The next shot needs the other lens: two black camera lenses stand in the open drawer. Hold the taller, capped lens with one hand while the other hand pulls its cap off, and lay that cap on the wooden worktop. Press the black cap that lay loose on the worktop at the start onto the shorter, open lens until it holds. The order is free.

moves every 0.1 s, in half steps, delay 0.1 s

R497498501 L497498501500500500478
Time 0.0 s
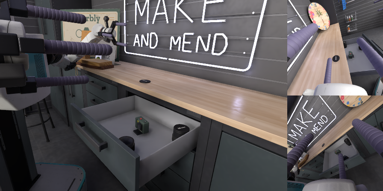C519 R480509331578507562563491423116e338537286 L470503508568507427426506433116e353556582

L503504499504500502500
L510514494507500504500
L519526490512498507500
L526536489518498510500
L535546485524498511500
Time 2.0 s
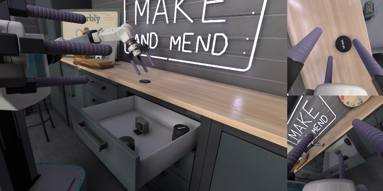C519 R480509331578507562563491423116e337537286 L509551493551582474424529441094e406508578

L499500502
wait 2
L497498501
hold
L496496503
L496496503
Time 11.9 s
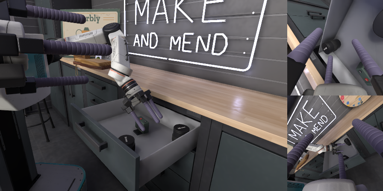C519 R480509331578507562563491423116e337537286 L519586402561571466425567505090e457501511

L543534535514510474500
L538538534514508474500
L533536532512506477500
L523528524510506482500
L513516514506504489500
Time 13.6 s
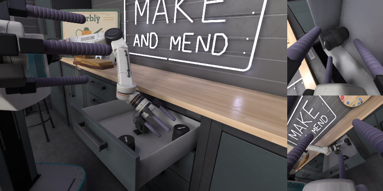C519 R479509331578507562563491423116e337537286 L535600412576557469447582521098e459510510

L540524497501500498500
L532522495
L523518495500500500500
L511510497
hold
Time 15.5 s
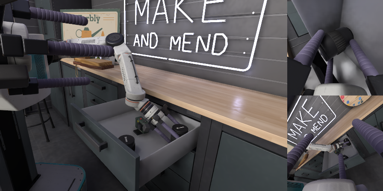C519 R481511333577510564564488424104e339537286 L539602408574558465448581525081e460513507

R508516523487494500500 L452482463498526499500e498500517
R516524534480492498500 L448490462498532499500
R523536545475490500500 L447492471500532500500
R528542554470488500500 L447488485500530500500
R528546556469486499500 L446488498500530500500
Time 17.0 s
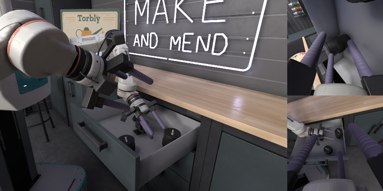C519 R497537362560547564579452461094e370524283 L519598401555557439462582543067e457510520

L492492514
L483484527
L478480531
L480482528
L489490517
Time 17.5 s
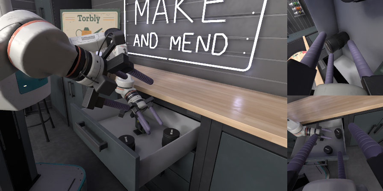C519 R497537362560547564579452461094e370524283 L515595407555557439462582543067e454507526

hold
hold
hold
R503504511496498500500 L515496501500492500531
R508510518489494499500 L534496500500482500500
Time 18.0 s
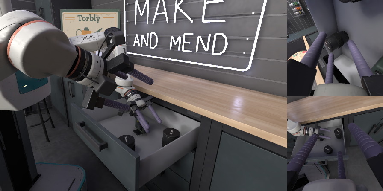C519 R498538363560548564579451462094e371524283 L516594408556557440461582542067e454507526

R515518522487492500500 L545504497500478500500
R520524527485492499500 L549516493500478500500
R526532537479490497500 L544532485500486500500
R532538545472486496500 L537544479
R535540549470486497500 L529542480
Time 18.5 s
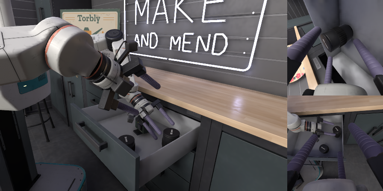C519 R505546371554558560581445480094e385520285 L529601404564558449455582536098e459512515

R535542549470486497500 L523530483
R534540546470486497500 L511514492
R534540546470486497500
R533538548470484497500e580484541 L497496501498498499500
R536540547470484497500e580488546
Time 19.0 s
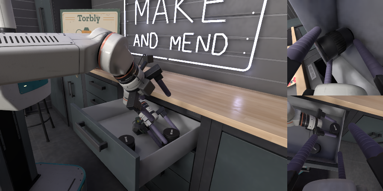C519 R515558384547573549581442509094e406513294 L532606401564557449455582535098e460517511

R537542545470486497500e579486552
R535542544470486497500e576482557 L499498502
R535538544470486497500e570486559
R533534541472488496500
R524528531479490497500
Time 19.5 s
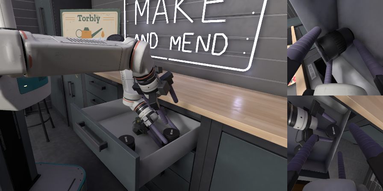C519 R526570396543584533576447537094e425509309 L532606401564557449455582535098e460517511

R517518523486492497500
R512512516489494496500
R508510514492496498500
R504504509496498500500
hold
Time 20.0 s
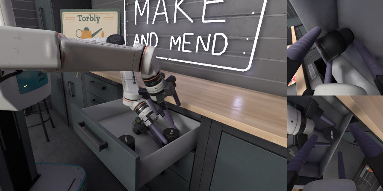C519 R530574400542587527574450546094e431508316 L532606401564557449455582535098e460517511

hold
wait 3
R498496504
hold
R496496503
hold
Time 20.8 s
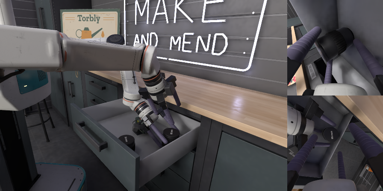C519 R530574400542587527574450546094e431508316 L532606401564557449455582535098e460517511

hold
L497498501500500500469
hold
hold
hold
hold
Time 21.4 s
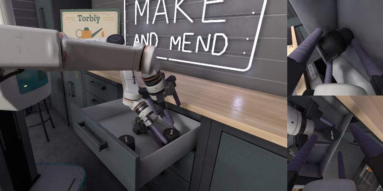C519 R529574400542587527574450546094e431508316 L532606401564557449455582535079e460517511

hold
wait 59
L496494503
L480476507
R496496503 L463456514
R485496510 L439446524501500498500
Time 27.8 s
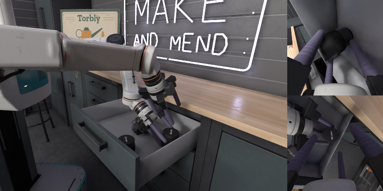C519 R530574400542587527574450546094e431508316 L529603402564558449454582535079e459513514

R473496520e502502501 L427454526
R470498522 L459482509
R475500521 L499508490
R487500511 L509514487
hold
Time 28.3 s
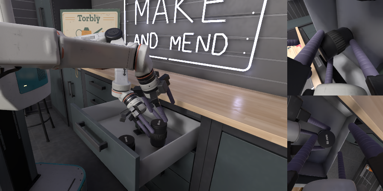C519 R524574405543586527573450546094e431507315 L520599404564558450455582536079e458509516

hold
hold
hold
hold
hold
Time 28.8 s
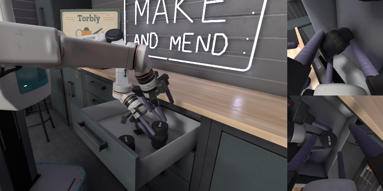C519 R524574405542587527573450546094e431507315 L520599404564558450455582536079e458509516

hold
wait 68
R504516502
R510536503498500499500
R511542504e517526511
R511538504
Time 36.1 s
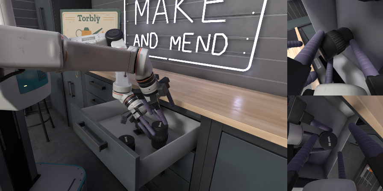C519 R525579405542587526573450546094e433509317 L520599404564558450455582536079e458509516

R507534504
R503526504
R501512503
R499500502
hold
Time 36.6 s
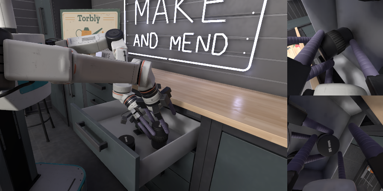C519 R527587406543587526573450546094e434512318 L520599404564558450455582536079e458509516

hold
hold
R499498502500500500473
hold
hold
R497496501
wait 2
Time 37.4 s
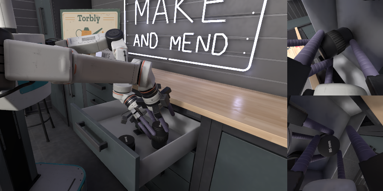C519 R527587406542587526573450546079e434512318 L520599404564558450455582536079e458509516

L496496503
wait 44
R498492499
R498484499
R500474500
R499464502e501494503
R497458501e499492502
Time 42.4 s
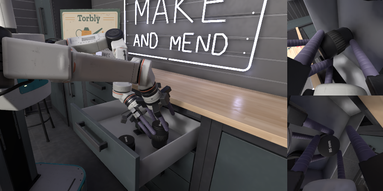C519 R527583406543586526573450546078e434510318 L520599404564558450455582536079e458509516

R496466500e499492502
R497476501
hold
hold
hold
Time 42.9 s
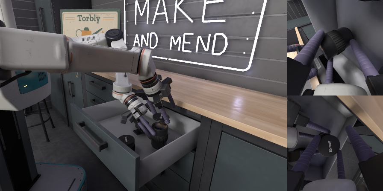C519 R527577406543587526573450546078e433509318 L520599404564558450455582536079e458509516

hold
hold
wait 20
R499474506 L513500505498494499500
R504448514 L532504508498488499500
R512436536e520476534 L547506510500482500500e508520477
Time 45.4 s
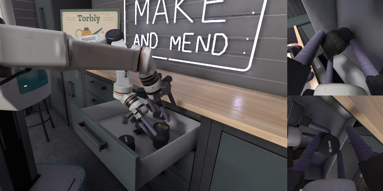C519 R528570408543587526573450546078e433506319 L525600405567558454452582533079e458510515

R520440559e532478554 L557508513500478500500e509520471
R527448572e538476568 L550514513499480497500
R533450577e540482577 L537518511499484497500
R542460578e540492581 L519518506498490499500
R550474575e543504589 L504516502
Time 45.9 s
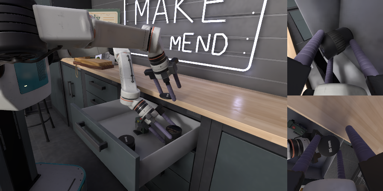C519 R537559426542587526574451546078e443500337 L536605407573558464448582525079e460516508

R558490570e542516594 L499508502
R562500566e539524596 L496502503
R561510556e531530590
R549516545e524532577 L497502501503500499500
R527522526
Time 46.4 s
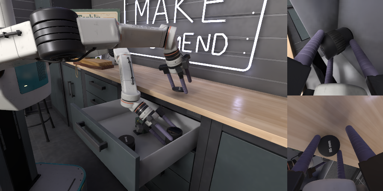C519 R553560443541587526574451546078e452505361 L536606407574557463448582525079e461517508

R510526507
R502518496
hold
R498500499
hold
hold
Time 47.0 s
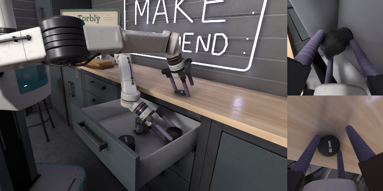C519 R554563444542587526573450546078e452507363 L536606407574557464449582525079e461517508

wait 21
R498500499500500500520 L497502501502500501519
hold
hold
hold
hold
R498506495 L498498499
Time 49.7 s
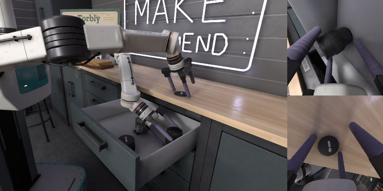C519 R554563444542587527573450546098e452507363 L536606407573558464448582525098e460517508

R498498495 L495492502
R493476492 L480476507
R487446491 L465458510
R481420492e494472499 L452444504
R479410489e491470495 L446436491
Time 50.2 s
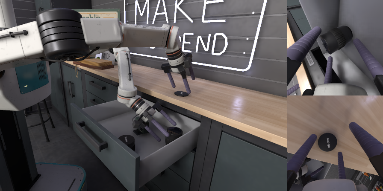C519 R552550442543587526573450546098e451501361 L527597408573557464448582525098e459509512

R478412486e489470494 L448430474
R480420487e489470499 L455426466500500500500
R485436490e493476505 L472418476
R489456494e496486507 L495414497
R493480501e501498507 L523420521
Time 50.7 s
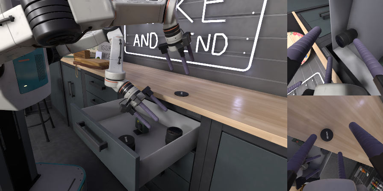C519 R548534440542587526573450546098e447493359 L520577403574557464449582525098e454494511

L539436537
L538452534
L528466524
L512482511
R496496498
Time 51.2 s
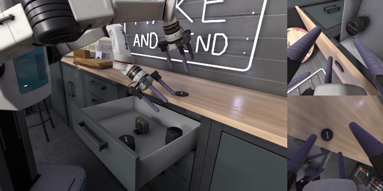C519 R548533440542587526574450546098e447493359 L528566411573557464448582525098e450489518

hold
hold
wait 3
L496500498
hold
hold
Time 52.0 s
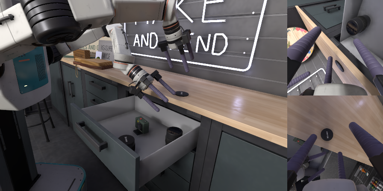C519 R548533440542587526574450546098e447493359 L528566410573557464448582525098e451489518

hold
hold
hold
hold
hold
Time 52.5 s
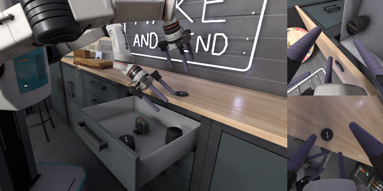C519 R548533440542587526574450546098e447493359 L528566410573557464448582525098e451489518

hold
hold
hold
hold
hold
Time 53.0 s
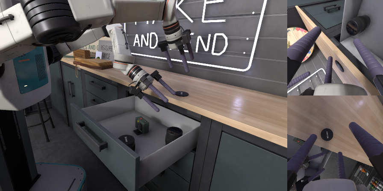C519 R548533440542587526574450546098e447493359 L528566410573557464448582525098e451489518

done
